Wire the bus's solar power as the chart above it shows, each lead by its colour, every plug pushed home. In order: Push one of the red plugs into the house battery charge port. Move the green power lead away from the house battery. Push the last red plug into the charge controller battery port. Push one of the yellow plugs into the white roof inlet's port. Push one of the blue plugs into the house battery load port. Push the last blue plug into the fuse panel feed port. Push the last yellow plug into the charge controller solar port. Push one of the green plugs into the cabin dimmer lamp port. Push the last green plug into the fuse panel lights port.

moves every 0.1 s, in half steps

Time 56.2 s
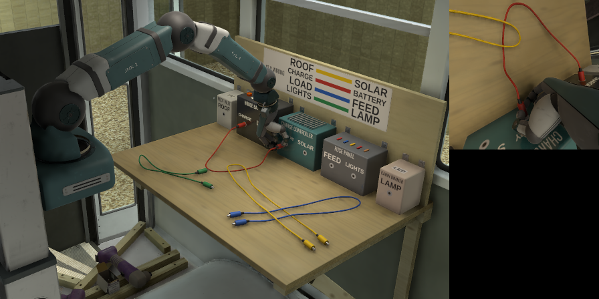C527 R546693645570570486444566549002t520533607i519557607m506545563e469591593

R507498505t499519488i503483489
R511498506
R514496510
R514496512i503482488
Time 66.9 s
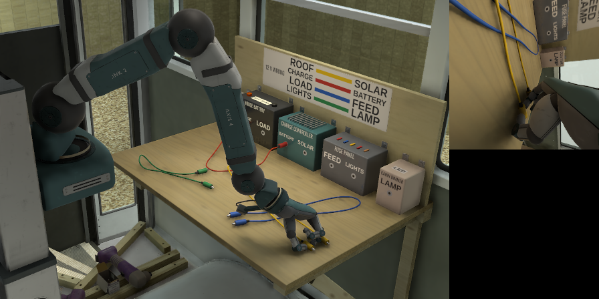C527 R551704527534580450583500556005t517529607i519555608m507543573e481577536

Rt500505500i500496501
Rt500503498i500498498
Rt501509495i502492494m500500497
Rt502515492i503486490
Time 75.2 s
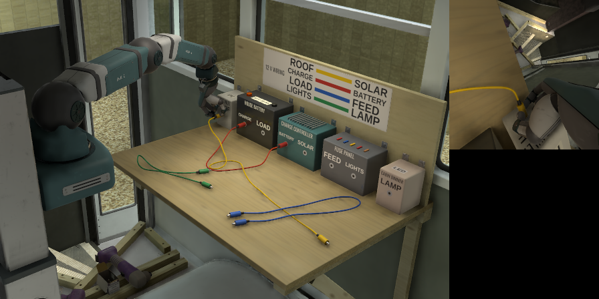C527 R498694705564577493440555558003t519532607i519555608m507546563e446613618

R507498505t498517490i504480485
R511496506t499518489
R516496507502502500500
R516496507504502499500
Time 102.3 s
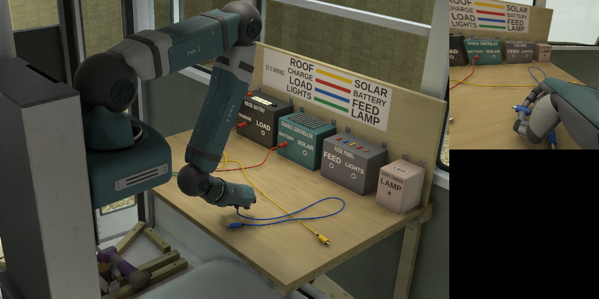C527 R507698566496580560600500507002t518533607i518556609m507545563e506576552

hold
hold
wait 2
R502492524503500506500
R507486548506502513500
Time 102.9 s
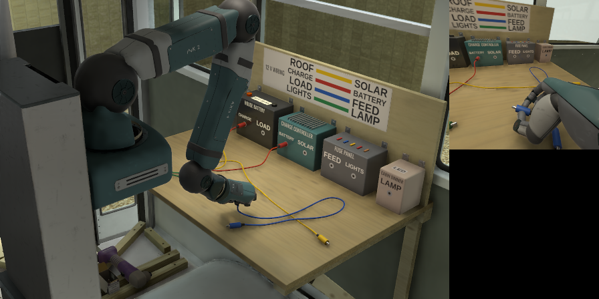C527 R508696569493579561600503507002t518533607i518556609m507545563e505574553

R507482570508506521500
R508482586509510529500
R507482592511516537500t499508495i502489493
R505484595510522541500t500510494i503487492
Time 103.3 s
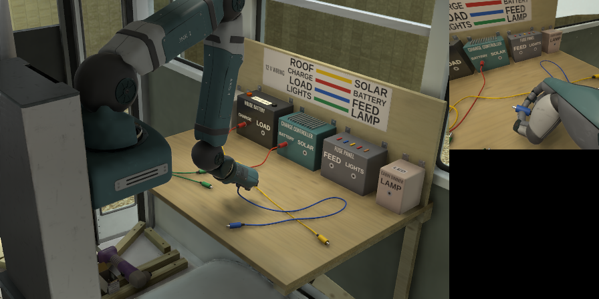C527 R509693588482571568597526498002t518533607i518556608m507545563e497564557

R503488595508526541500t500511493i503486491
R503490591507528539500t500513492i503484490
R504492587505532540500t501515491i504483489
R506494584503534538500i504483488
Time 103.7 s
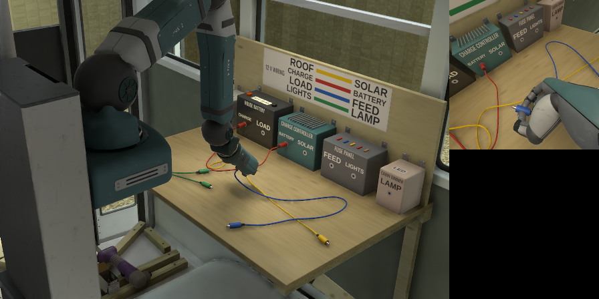C527 R509690608479561576582554479002t518533607i519555608m507545563e489558560

R506496584501536536500
R508496586498536535500
R509498590498538533500
R509498594498538531500
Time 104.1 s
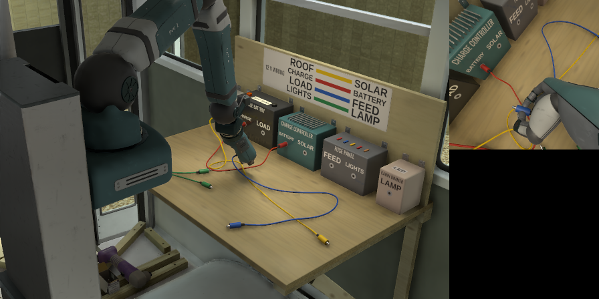C527 R511690628486557581556572460002t518533607i519555608m507545563e483559564

R514502595495538529500
R516502597495534525500
R520506594495526517500
R525508591498518511500
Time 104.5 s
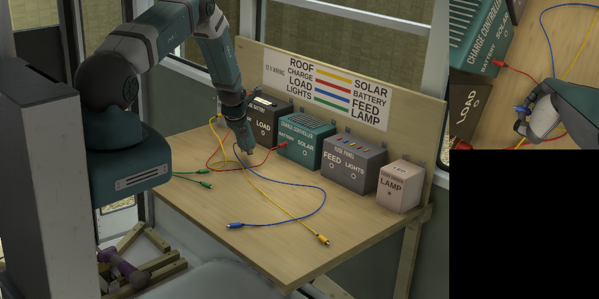C527 R516691649495558581533578446002t518533607i519555608m507545563e480569569

R528510576
R530512562500502502500
R528512544
R523508526
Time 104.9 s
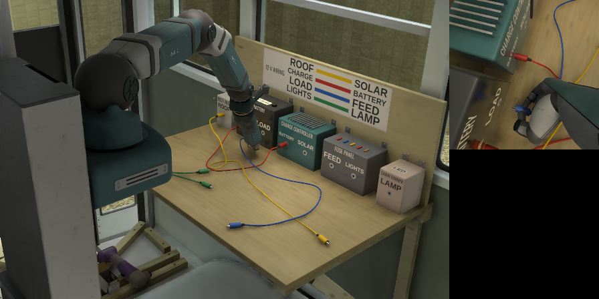C527 R522694661496559581530578445002t518533607i519555608m507545563e481585572

R512504512502500500500t500514491i503485490m500501500
R505500503t500510494i503488493m500501499
Rt500506496i502491496
hold
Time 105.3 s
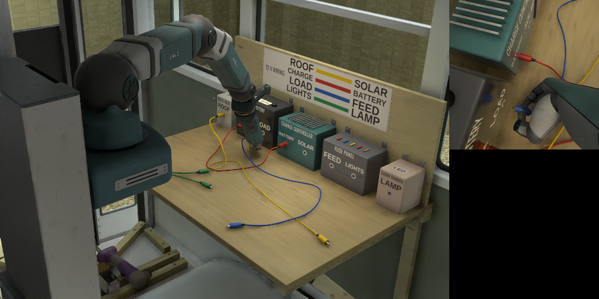C527 R523694662496558581531578445003t518533607i519556608m507545562e481588572

Ri502491495
R500500500t499506496m500500501
hold
hold
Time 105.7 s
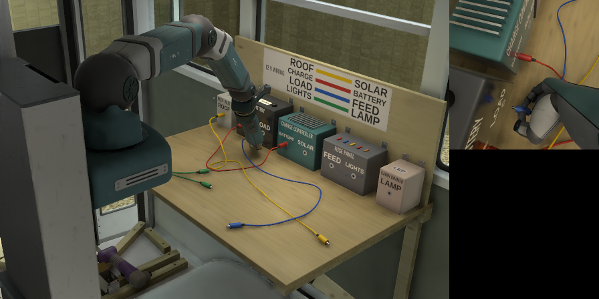C527 R523694662496558581531578446003t517533607i519556609m507545563e481588572

hold
hold
hold
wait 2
R504498501498502502500
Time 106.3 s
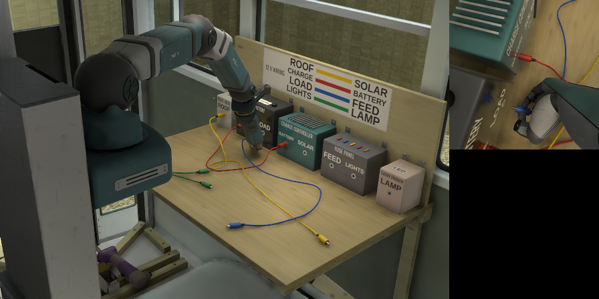C527 R523694662496558581531578446003t517533607i519556609m507546563e481588572

R507498505494504503500
R512498508493504505500
R512498508493506505500
R511498506
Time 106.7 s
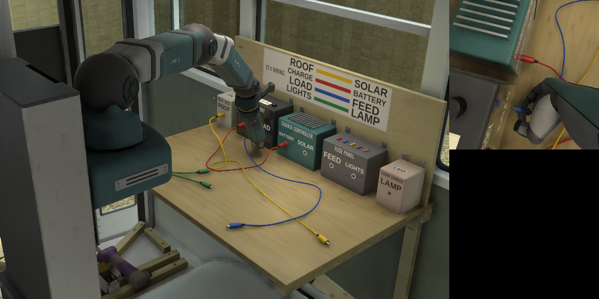C527 R525694664497562578525576440003t517533607i519556609m507546563e482593572

R509498506
R507500507500500500500
R507502505
hold
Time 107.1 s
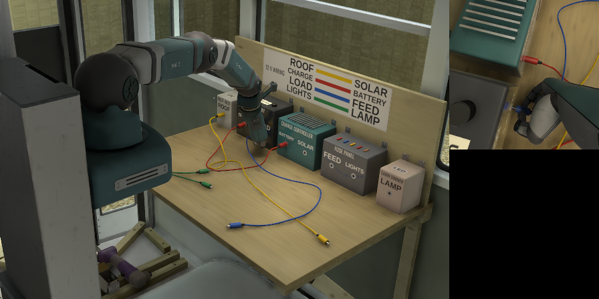C527 R527694665497562578525576440003t517533607i519556609m507546563e482597571

R502502502
R502504502
R502506502
R502502502t501506495
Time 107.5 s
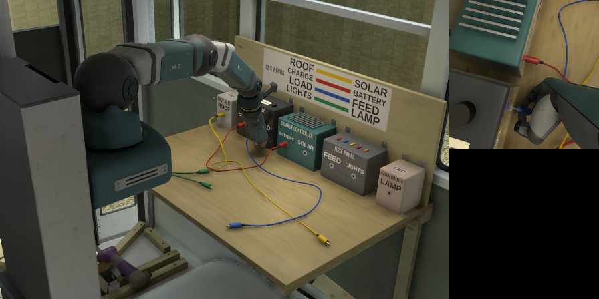C527 R527694665498562578525576440003t516533607i519556608m507546563e482599571

R505498503t502508494i501489494
R505496505t503510494i502488493
R505498505500502500500t503512493i503486492
R505498503t503513492i503485491
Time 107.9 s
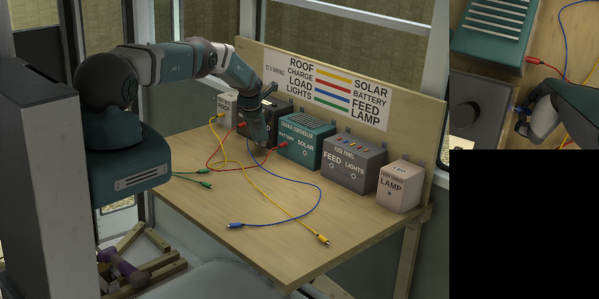C527 R527694666498562578525576440002t516533607i519556608m507546563e482600571

Rt503515491i503484490
Rt504516490i504483489
hold
hold
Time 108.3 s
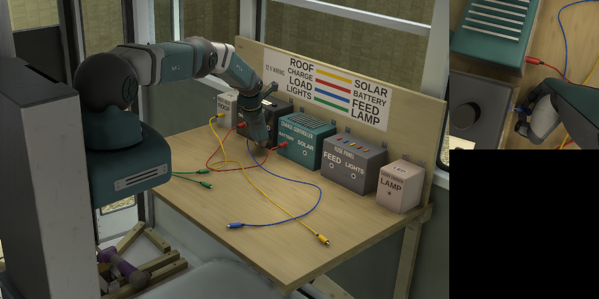C527 R527694666498562578525576440002t516533607i519555608m507546563e482600571

R507496505t504518488i504482488
R509494506
R512494508i504481488
R514492510t505518488
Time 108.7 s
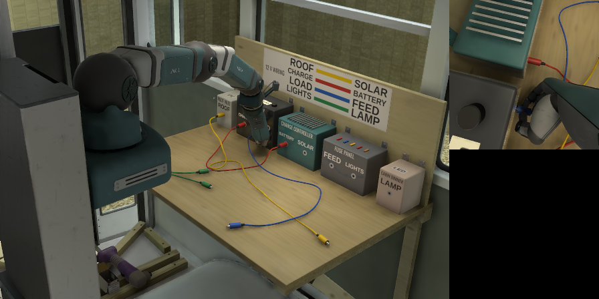C527 R528694666498563578525576440002t515534607i519556608m507546563e482603570

R514492512504502499500
R514492512506502497500
R514488510
R512486510502500500500
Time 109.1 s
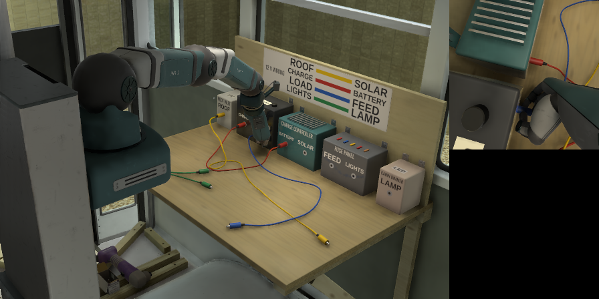C527 R529693667499562579525577441001t515534607i519556608m507546563e482605570

R510488510
R510492510504500497500
R512496508
R514498508
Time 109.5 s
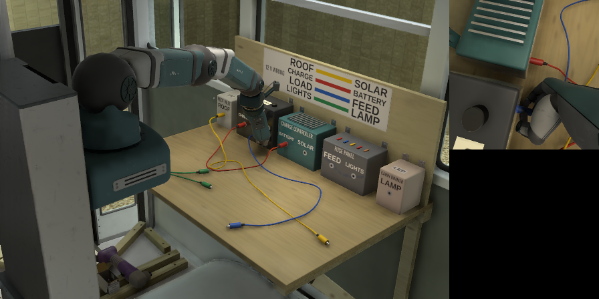C527 R529694667499561579525577441001t514534606i519556608m507546563e482605570

R513496506500500500500
R515492503
R513492504500500500500
R511492506
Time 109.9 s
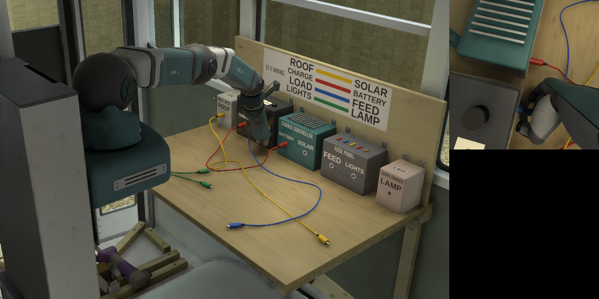C527 R529693667499562579525577441001t514534607i518556608m507546563e482604570

R507494503500500500500
R502496500498498500500
R500498498
R495500497
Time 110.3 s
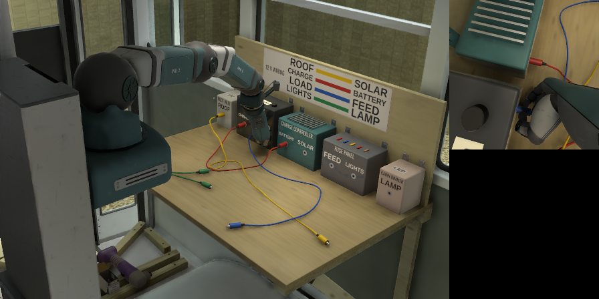C527 R529694667498562578525576440002t515534607i519556608m507546563e482603570

hold
hold
R500498498
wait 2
Rt501510494i502490494
Rt499500500i500499500
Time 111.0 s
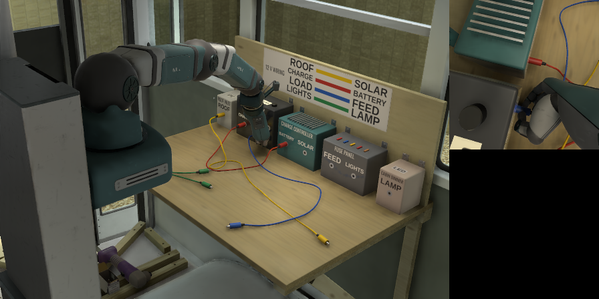C527 R528694666498562578525576440002t517534607i519556608m507546563e482602571

Rt500498500i500502500
Rt500496500i499504500
R500500500t499491499i498511499m500499503
Rt499480501i497522497m500499506
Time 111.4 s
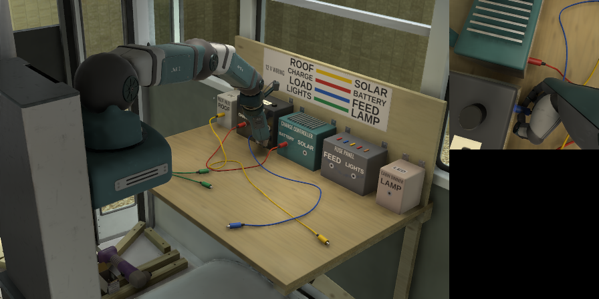C527 R528693666498562578525576440009t516529608i519561609m507545563e482601571

Rt498486500i497519498
Ri499511499m500500506
Rt500500498i500502500m500500505
Rm500499505
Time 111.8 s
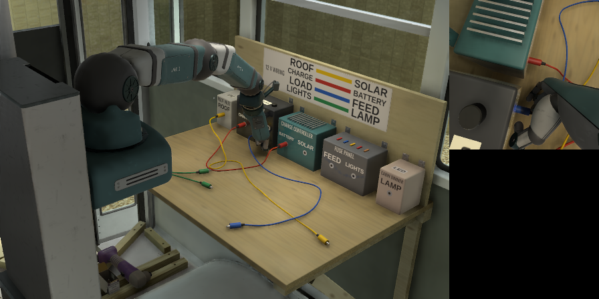C527 R528693666498562578525576440031t515515608i516579607m507544571e482602571

hold
hold
R505490493
R515472481500504500500
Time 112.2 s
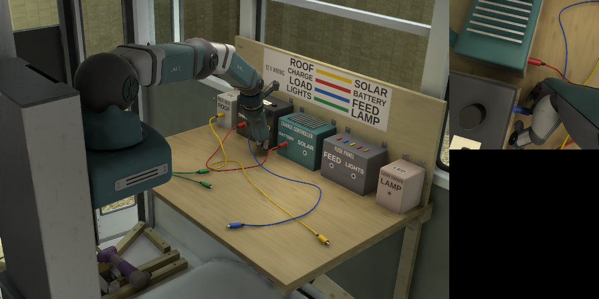C527 R529693666498562578525576440030t516516607i516578607m507543574e483600571

R519460460499496496500
R515458436500478490500
R507458419499464482500
R498464411498452478500
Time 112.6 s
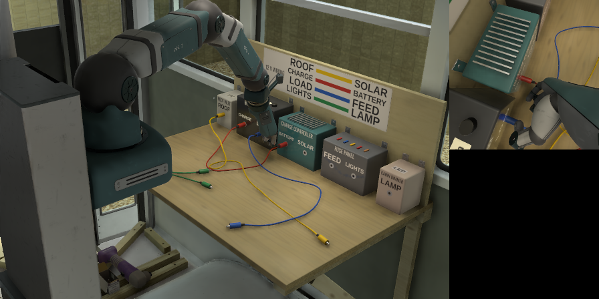C527 R531685656494562578535575444029t516516607i516578607m507543574e486575568

R493474408497444472500
R489482410495440471500
R487486417492442469500
R486488425492442469500
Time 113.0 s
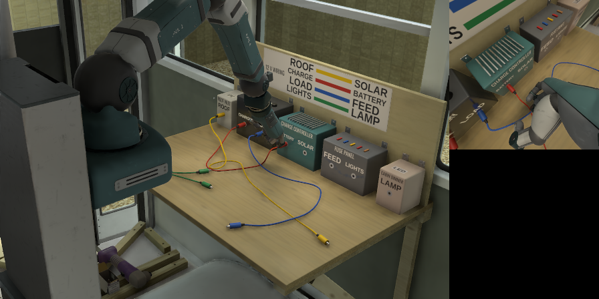C527 R529679634475568569573560468029t516516607i516578607m507543574e488558560

R485492430492444467500
R483494432489444465500
R486494434489444465500
R484494438487446464500
